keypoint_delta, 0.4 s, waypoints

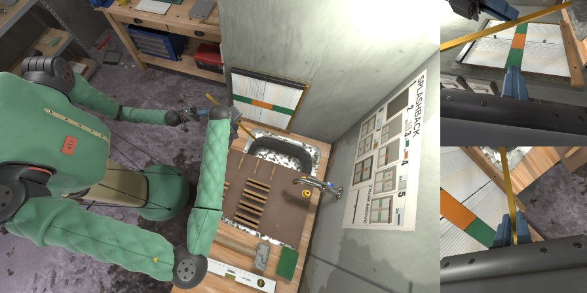R -19 828 461, 23 89 39, -76 42 -50, 11. L -142 858 537, 98 -17 5, 15 97 18, 0. Base. Camera 1053, -10 93 37, 99 10 0

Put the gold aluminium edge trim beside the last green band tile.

R485495512490491519499478544 L500500500500500500500500500 B500500500
